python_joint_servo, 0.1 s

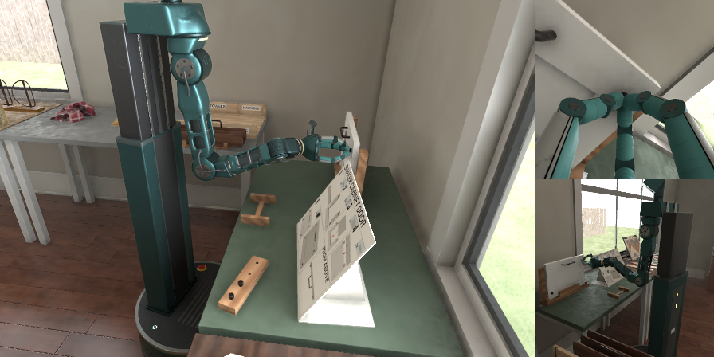R joints -11 -1 117 57 -52 34, 559 171 243, 98 22 0, 22 -96 17, 1, tips 0 -10 152, 5 3 149, -9 5 153. Torso joints 656. Base. Camera 688 -969 712, -30 83 -47, 94 35 2
arm.servo_j([-0.193, -0.021, 2.050, 0.988, -0.904, 0.587])
arm.gripper.move(0.001)
arm.move_thumb(0.000, -0.010, 0.152)
arm.move_index(0.005, 0.003, 0.149)
arm.move_middle(-0.009, 0.005, 0.153)
torso.move(0.656)
base.move(0.000, 0.000, 0.000)

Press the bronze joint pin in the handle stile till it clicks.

arm.servo_j([-0.192, -0.013, 2.039, 0.989, -0.902, 0.585])
arm.gripper.move(0.000)
arm.move_thumb(0.000, -0.010, 0.151)
arm.move_index(0.007, 0.004, 0.150)
arm.move_middle(-0.006, 0.003, 0.150)
